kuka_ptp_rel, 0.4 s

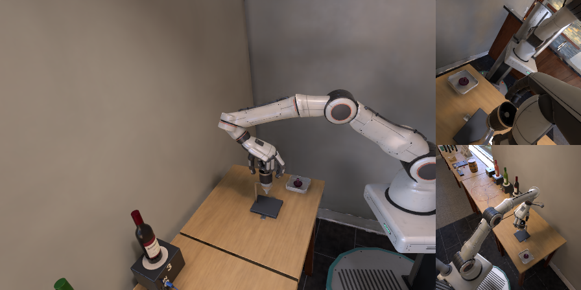R joints 11 46 57 -60 150 121, 608 -122 225, 1 1 -100, -97 23 -1, 91, tips 21 10 177, 34 122 178, 9 122 178, -14 57 94, -30 55 84. Torso joints 555. Base. Camera 617 760 880, 18 -86 -48, -98 -12 -16

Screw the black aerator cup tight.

PTP_REL {A1 -7.02, A2 -7.85, A3 12.70, A4 -4.82, A5 -19.67, A6 -16.84}
GRIP(90.1)
